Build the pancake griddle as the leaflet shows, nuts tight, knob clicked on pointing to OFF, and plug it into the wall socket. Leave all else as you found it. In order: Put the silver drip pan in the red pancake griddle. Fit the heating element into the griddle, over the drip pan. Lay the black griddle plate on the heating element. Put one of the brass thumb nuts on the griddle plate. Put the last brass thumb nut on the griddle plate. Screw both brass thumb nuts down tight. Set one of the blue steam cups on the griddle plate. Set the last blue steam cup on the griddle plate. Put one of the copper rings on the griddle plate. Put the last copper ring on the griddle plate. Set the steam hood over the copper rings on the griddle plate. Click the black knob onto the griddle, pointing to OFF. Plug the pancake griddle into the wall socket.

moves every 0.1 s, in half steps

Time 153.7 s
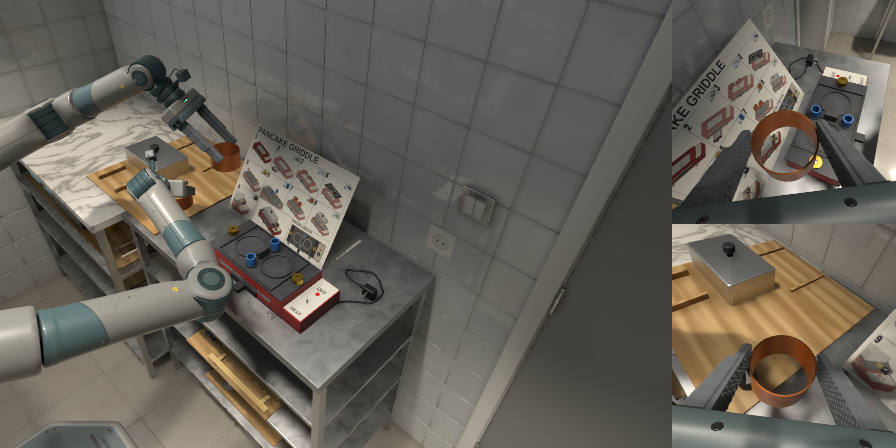C541 R393718530500563578600500501080e441695411 L437670515569570483477499403079e314661530

R592470386500522500500e562488405
R596464392500522500500e556482407
R602460400498522500500e552478407
R608456406498522500500e548474407
R612454414500522500500e544470407
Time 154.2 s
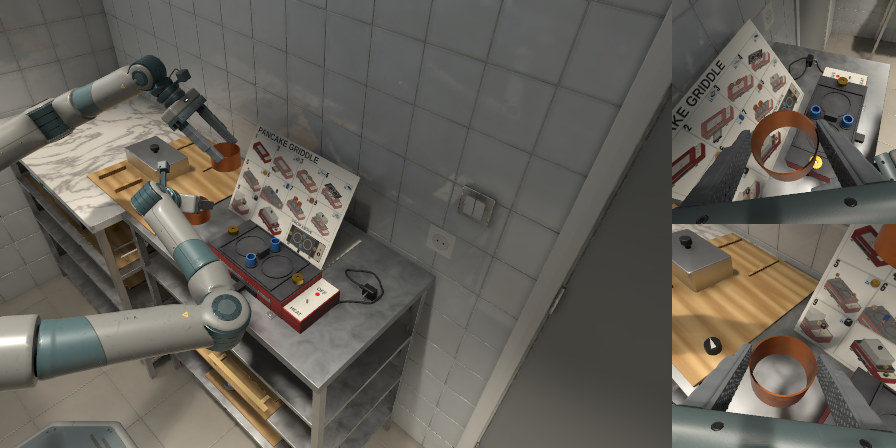C541 R413711509512563577599500485080e453691391 L437670515569570483477499403079e314661530

R616454418500520500500
R618450424500520500500
R621450428500518500500 L498498496
R623452432500518498500 L504510486
R623456432500518498500e520470414 L513526472
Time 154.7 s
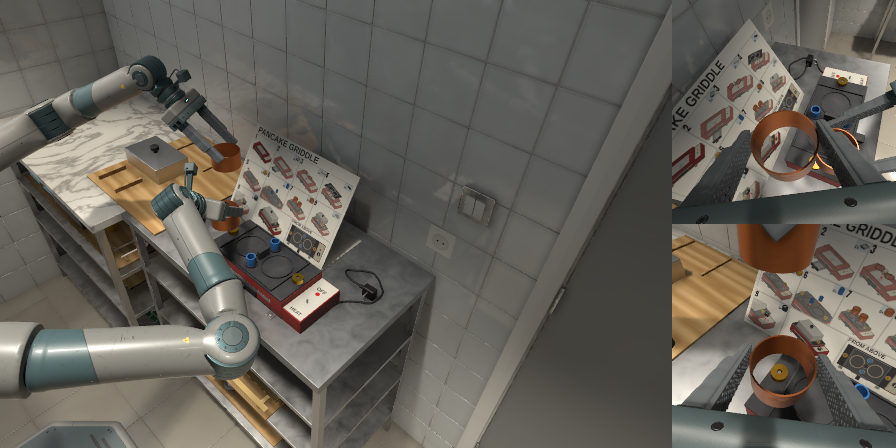C541 R438701493522563574596500472080e460685371 L437671514569570483477499403079e314662530

R623460430500518500500e516470414 L529548449
R623464426500518500500e512474414 L541568429
R622474420500518500500e508482410 L546584415500498502500
R616486414500518498500e504490408 L550590411
R606500408500516498500e500496402 L548596413
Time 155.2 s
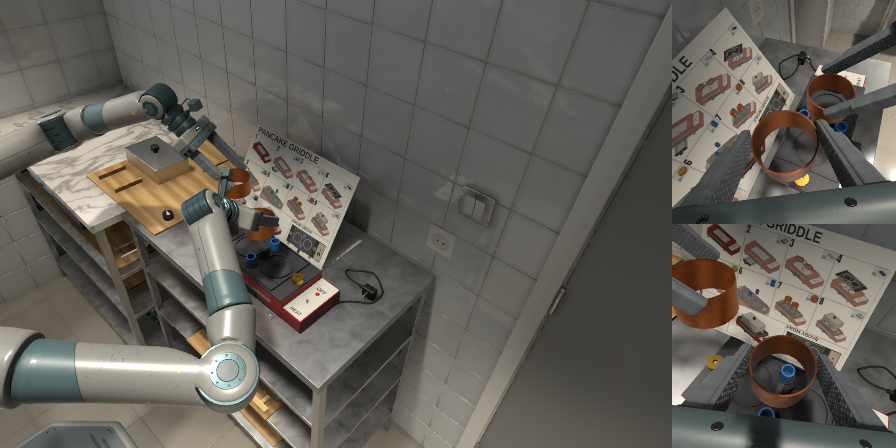C541 R462695479531563571592500461080e463680352 L444683503569571484478499402079e321668527

R594510406500516498500e496500402 L544600419
R574514416500512498500 L537602431502500500500e535554473
R551512435500510500500 L527598445e526552477
R525508461 L515592468
L506580482
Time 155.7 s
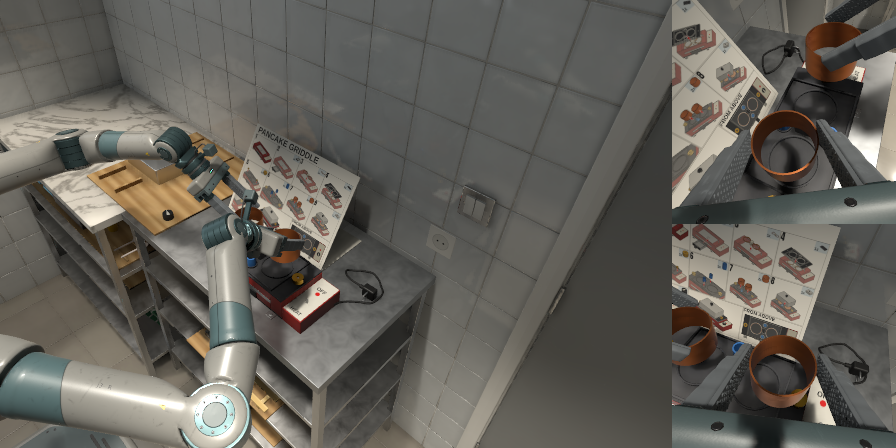C541 R479698461537563568588500452080e462680335 L454706487569571485478500402079e328679522

L500560494
L496544498
L496522498
hold
hold
